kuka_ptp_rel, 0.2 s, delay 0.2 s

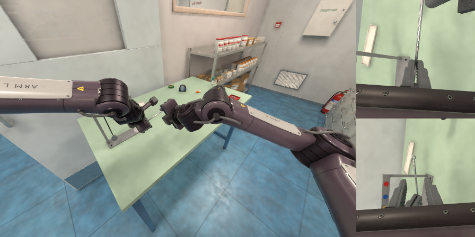R joints 83 26 -71 110 -54 -40 7, 566 92 1056, 72 51 -47, -18 -52 -83, 32. L joints -43 138 52 121 -60 -14 112, 558 189 1002, 66 5 -75, -57 -62 -54, 4. Torso joints 645. Base. Camera 142 7 1368, 78 5 -63, 7 -100 0

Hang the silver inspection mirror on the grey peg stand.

R: PTP_REL {A1 -0.40, A2 -1.02, A3 -0.89, A4 -2.11, A5 2.13, A6 -0.01, A7 -2.05}
L: PTP_REL {A1 -0.03, A2 0.01, A3 -0.02, A4 -0.06, A5 0.04, A6 0.01, A7 -0.05}
L: GRIP(0.4)
